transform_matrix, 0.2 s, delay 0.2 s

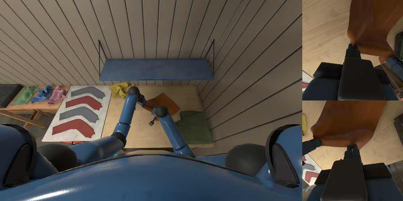R 433 -43 168, 34 8 -94, -41 -88 -23, 6. L 528 72 156, 9 -20 -98, -53 -84 13, 4. Base. Head 0 58. Camera 99 0 918, 53 0 -85, 0 -100 0
right matrix: 0.847 -0.410 0.337 0.433 -0.461 -0.883 0.085 -0.043 0.263 -0.227 -0.938 0.168; gripper: 0.006
left matrix: 0.846 -0.526 0.086 0.528 -0.502 -0.841 -0.205 0.072 0.180 0.130 -0.975 0.156; gripper: 0.004
base: 0.000 0.000 0.000
head: 0.000 1.012

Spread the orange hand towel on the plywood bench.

right matrix: 0.903 -0.255 0.345 0.469 -0.283 -0.959 0.032 -0.019 0.322 -0.127 -0.938 0.206; gripper: 0.007
left matrix: 0.897 -0.397 0.197 0.534 -0.340 -0.901 -0.268 0.114 0.284 0.173 -0.943 0.204; gripper: 0.002
